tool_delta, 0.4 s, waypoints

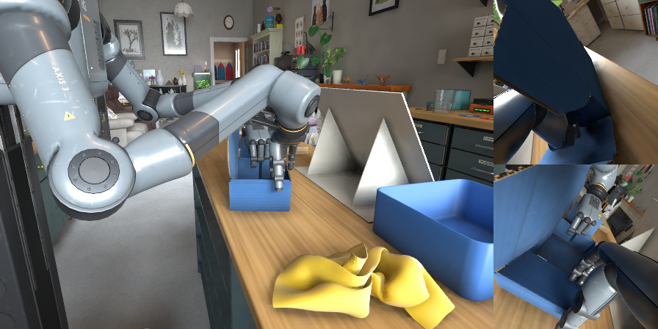R 68 221 681, -5 100 7, 7 -7 99, 60, tips 13 -14 121, 25 61 125, 6 64 123, -19 113 119. L 22 255 872, 2 100 -9, -21 9 97, 0, tips 16 -44 106, 25 -58 109, 6 -45 63, -14 -43 56. Base. Camera 1096, 0 27 96, 100 1 0

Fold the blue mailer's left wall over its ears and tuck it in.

R500499497504515499501t500499500i500501498m500500500r501492503 L499501503500501500500t508480485i499519487m500500500r500500500 B500500500
